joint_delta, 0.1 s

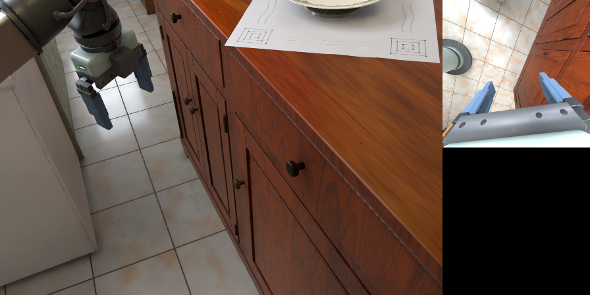R joints 71 106 129 139 4 -101 80, 308 -713 171, 10 -7 -99, 49 -87 11, 94. Camera -297 -655 569, 70 -26 -67, -42 -91 -9

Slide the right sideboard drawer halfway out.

R505498487487467558432500
